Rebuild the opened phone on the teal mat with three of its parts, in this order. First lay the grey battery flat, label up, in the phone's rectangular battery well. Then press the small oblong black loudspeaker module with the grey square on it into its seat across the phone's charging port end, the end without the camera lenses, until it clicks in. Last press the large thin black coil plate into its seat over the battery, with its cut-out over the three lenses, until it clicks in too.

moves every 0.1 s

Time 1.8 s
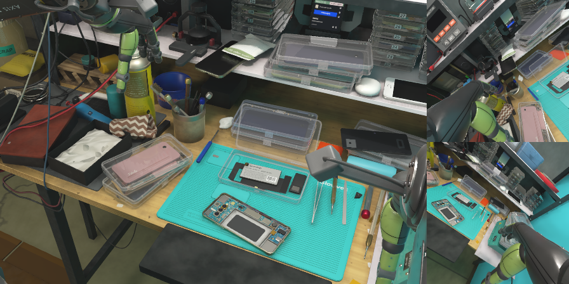C539 R551608333500600499540501592096t515488623i521606624m504606625r487607622l472604602e514576243 L464604427500600500459500409096t515512623i521394624m504394625r487393622l472396602e379574411

R499499500 L499499500
Rm500498500
Ri498500500m500481499r500489501l500498501
Ri496500500m500456485r500458494l502476507
Ri495500500m502446462r502437467l506446496
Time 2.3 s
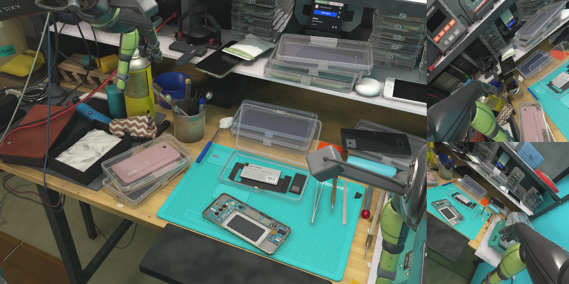C539 R551609333500600499540501592091t515488623i519605624m504582622r487588622l472596606e514576243 L464604427500600500459500409096t515512623i521394624m504394625r487393622l472396602e379574411

Rm502461457r503452448l507440467
Ri498500500m502484471l504464455
Rl501491467
Rm500499494l500501488
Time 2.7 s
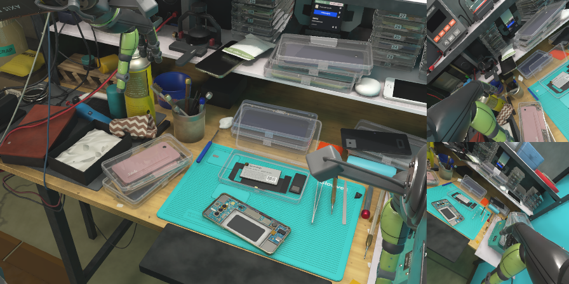C539 R551609333500600499540501592072t515488623i515605624m506543579r490540571l478538565e514576243 L464604427500600500459500409096t515512623i521394624m504394625r487393622l472396602e379574411

Rt500501500i500499500m500500495r500500495l501501494
R497501506t500512501i500489501
R493504515501499502500t500515501i500487501
R489508526501499503500t500514501i500485501
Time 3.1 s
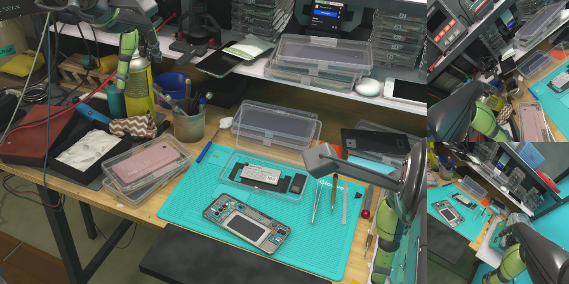C539 R550610336499600500540501592056t515498624i515595625m506543574r490540566l479539560e515576245 L464604427500600500459500409096t515512623i521394624m504394625r487393622l472396602e379574411

R487512535502499504500t500513500i500486500
R485514540502499505500t500513500i500487500
R484514541502499505500t500513500i500489500
R484514541502499504500t500505500i500495500
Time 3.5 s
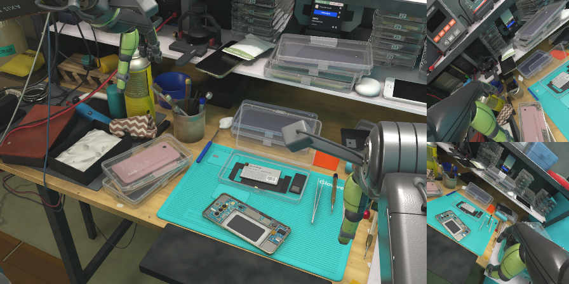C539 R543616352492600502538502592031t515515624i515578625m506543574r490540566l479539559e525584256 L464604427500600500459500409096t515512623i521394624m504394625r487393622l472396602e379574411

R484513541502498504500t501514498i501486498m500500498r500501498l500501498
R484513541502498504500t500502500i500499500m500500501r500501500l500501500
R484514541503499505500t500507499i500492499m500501500r500500499l500500499
R483513541503499505500t499496501i499505501m500500501r500500501l500499501
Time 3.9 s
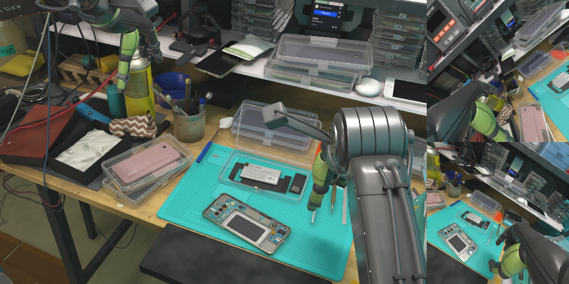C539 R537622370484599505536501593020t515522624i516571625m506543574r490540565l479540559e534604275 L464604427500600500459500409096t515512623i521394624m504394625r487393622l472396602e379574411

R484513540502499504500
R484513540502499504500l500500501
R483514540502498504500
R484514540502498504500
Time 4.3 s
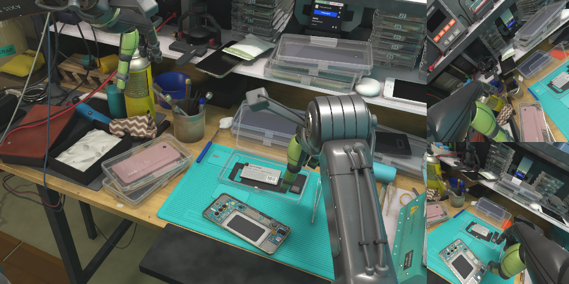C539 R530629387477597506534502594025t515519625i515575626m506543574r490540566l479539560e534616294 L464604427500600500459500409096t515512623i521394624m504394625r487393622l472396602e379574411

R484514540502499504500
R484514540502499504500
R484514540503499504500
R486518538503499504500
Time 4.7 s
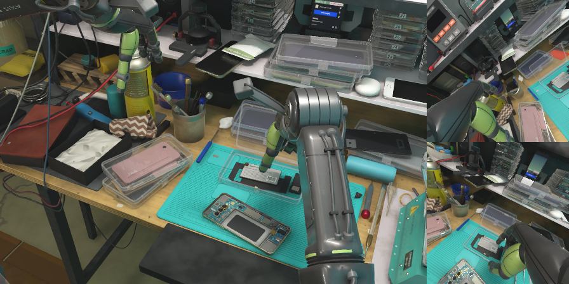C539 R523635405470595508532502595025t515519625i515575626m506543574r490540566l479539560e530623310 L464604427500600500459500409096t515512623i521394624m504394625r487393622l472396602e379574411

R489523536502499503500
R494524529
R499521518
R501514508
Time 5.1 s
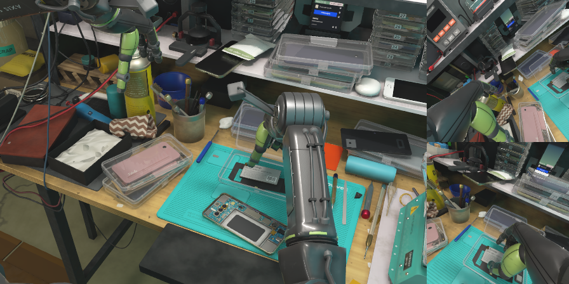C539 R520646418467594509531501595025t515519625i515575626m506543574r490540566l479539560e526627319 L464604427500600500459500409096t515512623i521394624m504394625r487393622l472396602e379574411

hold
hold
hold
hold
R499499500
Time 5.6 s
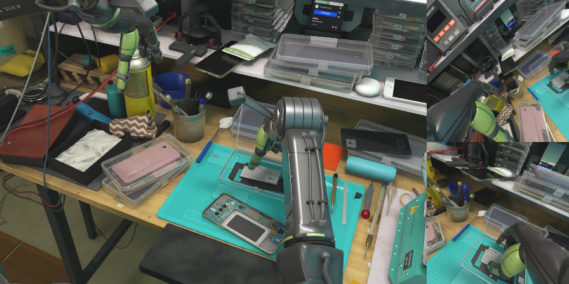C539 R520647418468594510531501595025t515519625i515575626m506543574r490540566l479539560e526628319 L464604427500600500459500409096t515512623i521394624m504394625r487393622l472396602e379574411

hold
R500501500
R502502499
R502503499500501501500
R503503499
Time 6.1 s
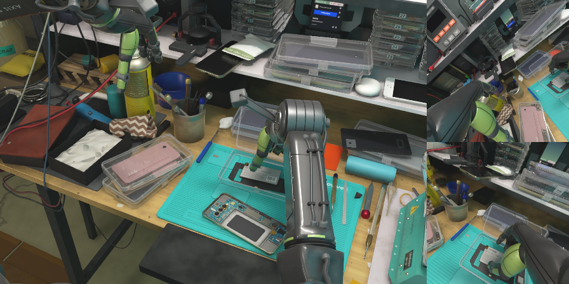C539 R521649418467594510531501595025t515519625i515575626m506543574r490540566l479539560e525628319 L464604427500600500459500409096t515512623i521394624m504394625r487393622l472396602e379574411

R503503500
R503503500
R501504500
R499504499
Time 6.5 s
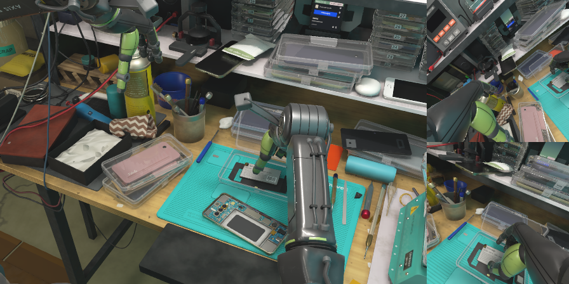C539 R523651418467594510532501595025t515519625i515575626m506543574r490540566l479539560e525629319 L464604427500600500459500409096t515512623i521394624m504394625r487393622l472396602e379574411

R499504499
R499504500
R499504500
R499505500
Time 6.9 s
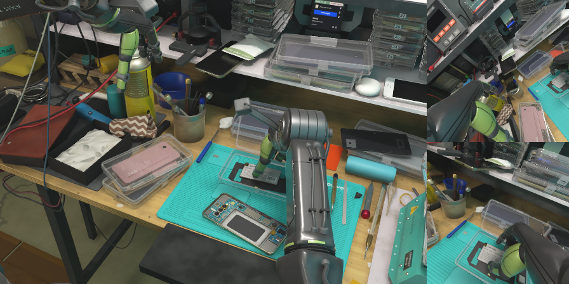C539 R523653419467594510532501595025t515519625i515575626m506543574r490540566l479539560e525630318 L464604427500600500459500409096t515512623i521394624m504394625r487393622l472396602e379574411

R499505499
R498504499
R499502499
R499501500
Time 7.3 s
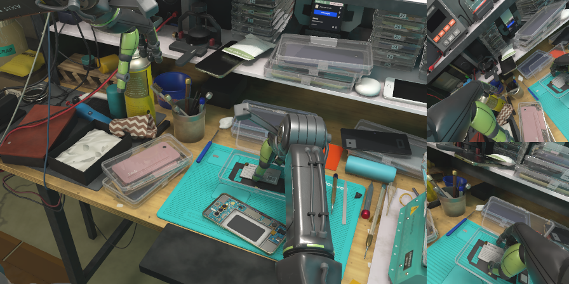C539 R523655418467594510532501595025t515519625i515575626m506543574r490540566l479539560e525631318 L464604427500600500459500409096t515512623i521394624m504394625r487393622l472396602e379574411

R499501500
R499502500
R499502499
R498502499
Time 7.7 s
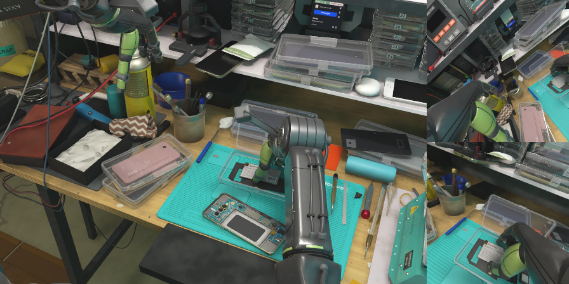C539 R523657418467594510532501595025t515519625i515575626m506543574r490540566l479539560e524631318 L464604427500600500459500409096t515512623i521394624m504394625r487393622l472396602e379574411

R499502499
R499502500
R499499500
hold
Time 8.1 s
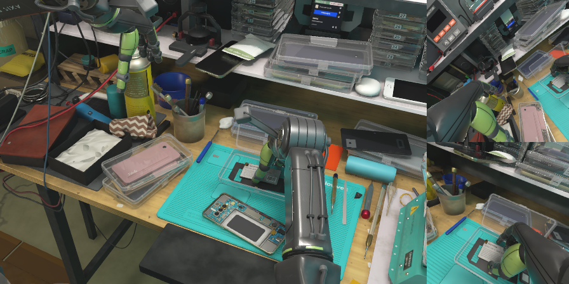C539 R523657418467594510532501595025t515519625i515575626m506543574r490540566l479539560e524632318 L464604427500600500459500409096t515512623i521394624m504394625r487393622l472396602e379574411

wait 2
Rt500500499
hold
Rt500501500i500495500
Rt500499500i500488500
R499498499t500501500i500494500
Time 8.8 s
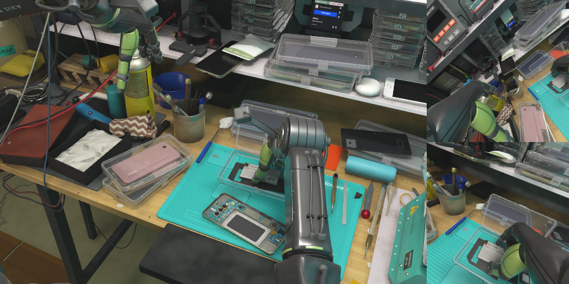C539 R523657419467594510532501595024t515517624i515570626m506543574r490540566l479539560e524632318 L464604427500600500459500409096t515512623i521394624m504394625r487393622l472396602e379574411

Rt500507499i500497498m500500499r500500499l500500499
Rt500509499i501497498m500500497r500500497l500500497
R499499500t500510499i501494498
R499498500t500508499m500500497r500500497l501501497
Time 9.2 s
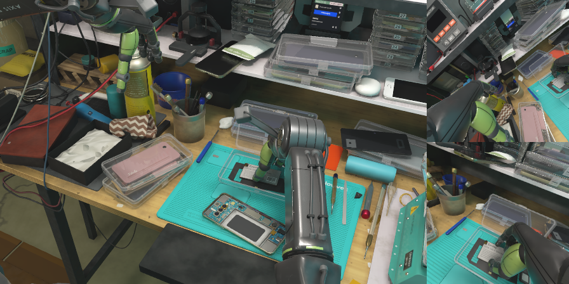C539 R523657418467594510532501595017t515523624i516568624m506543571r490540563l478539557e524631318 L464604427500600500459500409096t515512623i521394624m504394625r487393622l472396602e379574411

Rt500508499i500494499m500500497r500500497
Rt500507499m500500497r500500497l501501498
Rt500503500i500497500m500500497r500500497l500500498
Rm500500497r500501498l500500498
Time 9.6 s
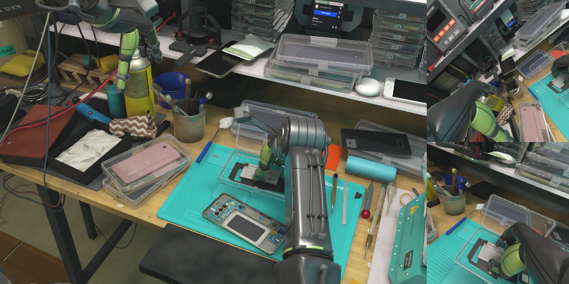C539 R523657418467594510532501595017t515524624i515568625m506543567r491540560l479540554e524631318 L464604427500600500459500409096t515512623i521394624m504394625r487393622l472396602e379574411

Rm500501498l500501499
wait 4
R498498499
hold
Rt500503499r499501500
hold
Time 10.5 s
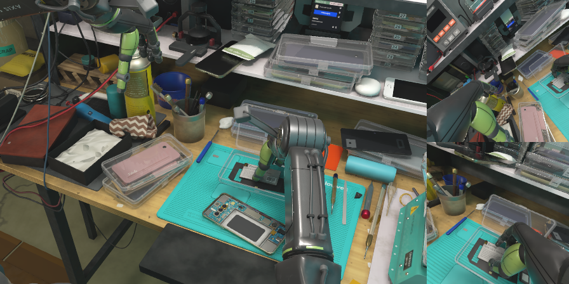C539 R522656418467594510532501595017t515524624i515568625m506544566r490542559l479541553e524631318 L464604427500600500459500409096t515512623i521394624m504394625r487393622l472396602e379574411

hold
hold
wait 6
R498497500
R498496500
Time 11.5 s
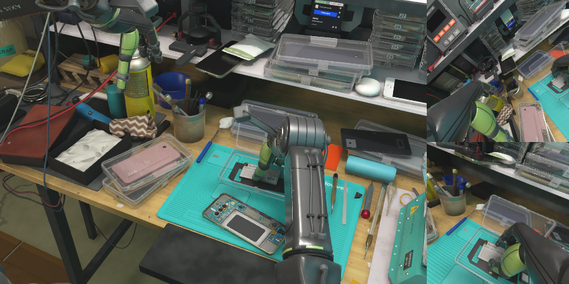C539 R522656418467594510532501595017t515524624i515568625m506544566r490542559l479541553e524631318 L464604427500600500459500409096t515512623i521394624m504394625r487393622l472396602e379574411

R499495500
R499494499
R499493499
R499491500
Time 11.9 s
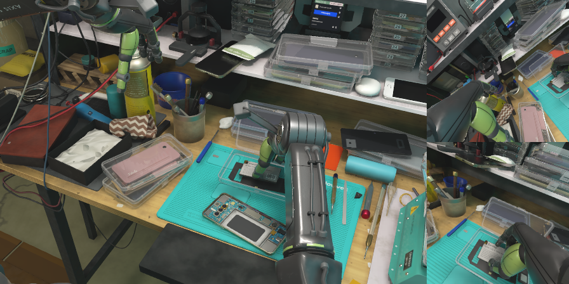C539 R522654418467594510532501595017t515524624i515568625m506544566r490542559l479541553e525631318 L464604427500600500459500409096t515512623i521394624m504394625r487393622l472396602e379574411

R499488499
R498484495500501500500
R496482489500503500500
R493487476500506500500
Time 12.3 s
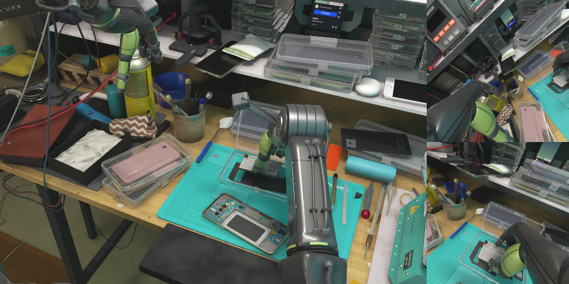C539 R521648415467594511535501594017t515524624i515568625m506544566r490542559l479541553e526629317 L464604427500600499459500409096t515512623i521394624m504394625r487393622l472396602e379574411

R489494463500509500500
R488498456500511500500t500504499
R488499456500511500500t501505499i501495499r500500499l500500499
R487500457500511501500t501506499i501494499m500500499r500501498
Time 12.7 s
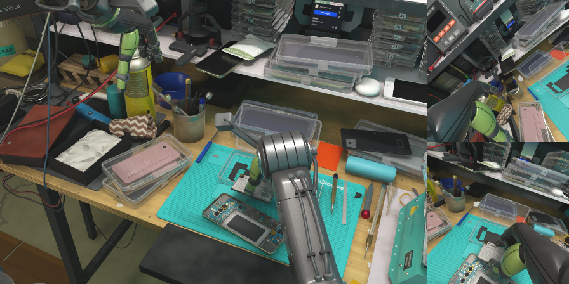C539 R517648397470594517550500587017t515524624i515568625m506544566r490542559l478541553e530628299 L464604427500600500459500409096t515512623i521394624m504394625r487393622l472396602e379574411

R487501459500511501500t501508499i501492498m500501498r500501498l500500498
R490501466500508500500t500509498i501491497r500501498
R492503475500506500500t500510498i501490497
R495506486m500500499
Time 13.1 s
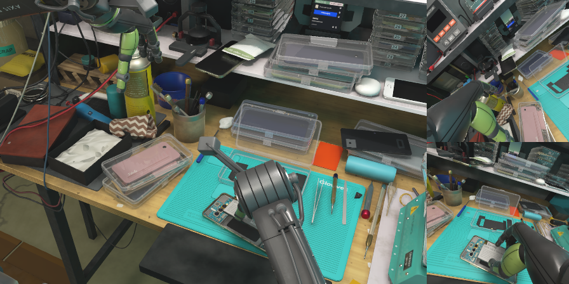C539 R514649384472594521559500580018t515524624i515568625m506545564r490543556l478541551e531622283 L464604427500600500459500409096t515512623i521394624m504394625r487393622l472396602e379574411

R498507495t501507499i501494499
R499504499499500500500t500503499i500497499
R499501499m500500501r500500501l500500501
Rm500499502
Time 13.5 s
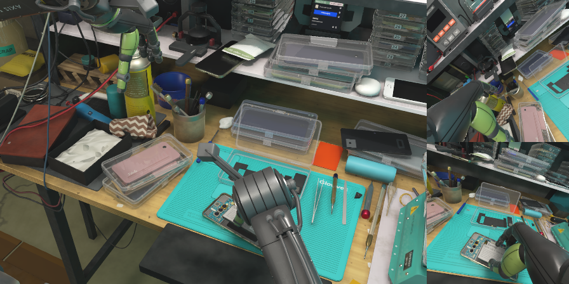C539 R514651383472594520560501580018t515523624i515568625m506545564r490543557l478541552e531622281 L464604427500600499459500409096t515512623i521394624m504394625r487393622l472396602e379574411

Rr500499502l501500502
hold
R499501500
R499504501
R499505501
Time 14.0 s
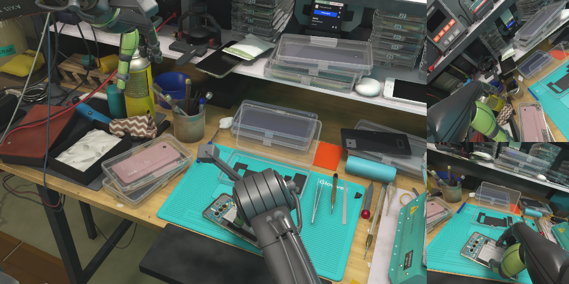C539 R514652384472594520560501580018t515523624i515568625m506544565r490542559l479541553e531622281 L464604427500600500459500409096t515512623i521394624m504394625r487393622l472396602e379574411

R499504500499500500500
R499504500
R498504501
R498503501500500499500
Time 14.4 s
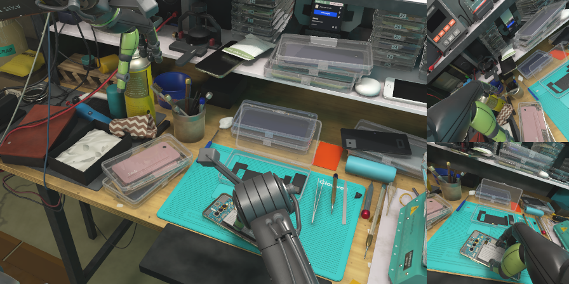C539 R514655384472594519560502580018t515523624i515568625m506544565r490542559l479541553e531624282 L464604427500600500459500409096t515512623i521394624m504394625r487393622l472396602e379574411

R499502500
R499501499
R499501499
R499501499
